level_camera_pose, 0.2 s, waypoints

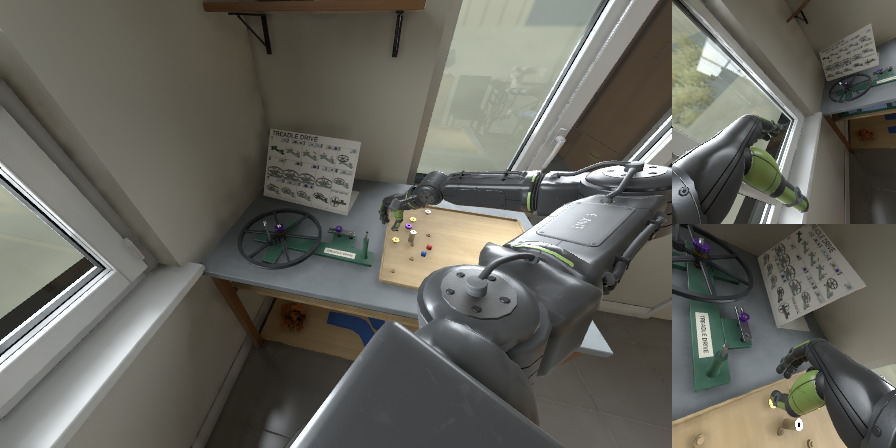R 178 498 554, 1 100 1, -49 -1 87, 25, tips 15 26 124, 23 67 125, 6 67 125, -10 40 66, -21 39 60. L -319 118 -161, -10 97 24, 35 26 -90, 96, tips 15 12 123, 21 -106 124, 4 -106 125, -13 -107 122, -28 -104 102. Base. Head -48 42. Camera 618, 0 67 74, 100 0 0
R545624388501600501451499587025t500500500i500500500m500500500r500500500l500500500 L420529210490597524535526410096t500500500i500500500m500500500r500500500l500500500 B500500500 E500500

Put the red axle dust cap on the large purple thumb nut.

R569625386502600501449500586026m500500499r500500501 L420530210 E503500
